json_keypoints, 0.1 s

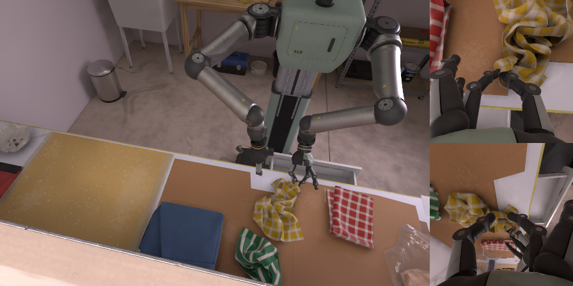R 514 -117 985, 8 21 -97, -100 2 -8, 21, tips 0 -20 145, 23 102 129, 0 18 146, -23 102 129. L 493 62 905, 64 4 -77, 1 -100 -4, 0, tips 0 6 144, 23 -77 145, 0 -6 148, -23 -78 145. Base. Camera 1163 -182 1979, -59 -13 -79, -22 98 1
{"right": {"points": [503.9, -141.7, 1101.9, 534.5, -117.3, 986.6, 493.6, -116.5, 983.3], "thumb": [0.0, -20.3, 144.7], "index": [23.0, 102.1, 129.5], "middle": [0.0, 18.4, 146.1], "ring": [-23.0, 102.4, 129.4]}, "left": {"points": [416.5, 57.4, 997.2, 493.3, 52.0, 904.6, 493.2, 72.0, 905.5], "thumb": [0.0, 5.8, 144.3], "index": [23.0, -77.3, 145.0], "middle": [0.0, -6.1, 148.2], "ring": [-23.0, -78.0, 144.8]}, "base": [0.0, 0.0, 0.000]}

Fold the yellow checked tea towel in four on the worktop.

{"right": {"points": [503.8, -141.6, 1101.6, 534.2, -117.3, 986.3, 493.6, -116.6, 982.9], "thumb": [0.0, -19.9, 144.6], "index": [23.0, 101.7, 129.8], "middle": [0.0, 18.6, 146.0]}, "left": {"points": [422.6, 59.9, 1012.3, 494.9, 52.8, 916.3, 493.9, 72.7, 916.1], "thumb": [0.0, -17.8, 130.2], "index": [23.0, -78.0, 145.1], "middle": [0.0, 32.3, 121.3], "ring": [-23.0, -78.5, 144.5]}, "base": [0.0, 0.2, 0.000]}
